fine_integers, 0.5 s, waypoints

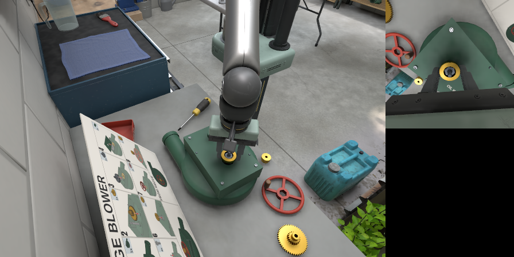R 452 498 139, 0 0 -100, 77 -64 0, 41. Camera 704 757 629, -32 -59 -74, -87 50 -2
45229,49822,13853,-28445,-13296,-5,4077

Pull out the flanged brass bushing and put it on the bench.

42396,48140,19431,-28863,-12320,60,3078
